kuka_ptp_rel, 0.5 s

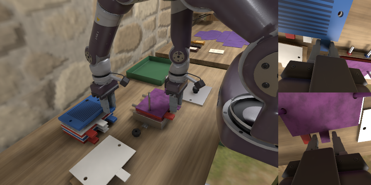R joints -29 37 30 114 12 -1 17, 312 -50 884, 0 0 -100, 1 -100 0, 41. L joints -9 49 28 67 1 37 9, 522 114 904, -2 -1 -100, 0 -100 1, 25. Torso joints 797. Base. Camera 109 478 1324, 49 -67 -56, -83 -55 -6

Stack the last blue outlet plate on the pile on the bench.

R: PTP_REL {A1 0.03, A2 0.05, A3 -0.07, A4 -0.03, A5 0.01, A6 0.06, A7 -0.05}
L: PTP_REL {A1 0.00, A2 2.47, A3 0.18, A4 -1.47, A5 0.02, A6 -1.16, A7 -0.01}
L: GRIP(1.1)
